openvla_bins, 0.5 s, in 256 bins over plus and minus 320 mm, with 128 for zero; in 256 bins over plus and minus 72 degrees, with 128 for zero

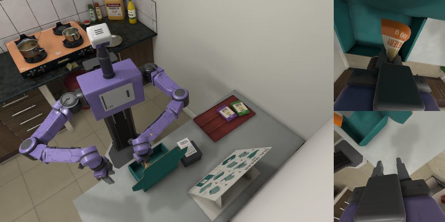R -277 330 1030, 26 67 70, 14 69 -71, 40. L -122 285 1154, 1 61 79, -79 49 -38, 19. Base. Camera 1215, -1 -62 -78

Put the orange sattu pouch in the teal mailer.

128 128 128 128 128 128 108 128 128 128 128 128 128 48 128 128 128
